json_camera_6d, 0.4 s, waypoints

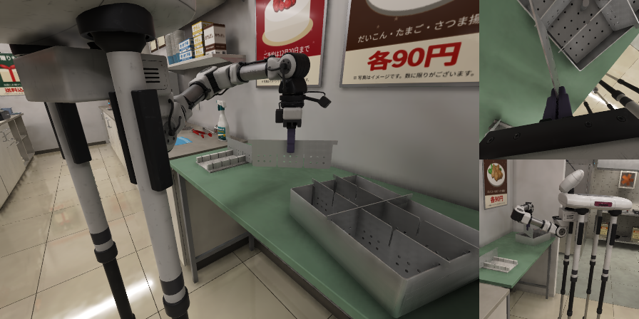R 151 -34 647, 4 94 33, -20 33 -92, 2. Base. Camera 376, -4 -94 -33
{"arm": {"position": [0.151, -0.034, 0.647], "rotation": [0.979, 0.026, -0.200, -0.197, 0.333, -0.922], "gripper": 0.002}, "base": [0.000, 0.000, 0.000]}

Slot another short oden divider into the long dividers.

{"arm": {"position": [0.240, 0.003, 0.529], "rotation": [0.998, -0.059, 0.035, 0.052, 0.332, -0.942], "gripper": 0.000}, "base": [0.000, 0.000, 0.000]}
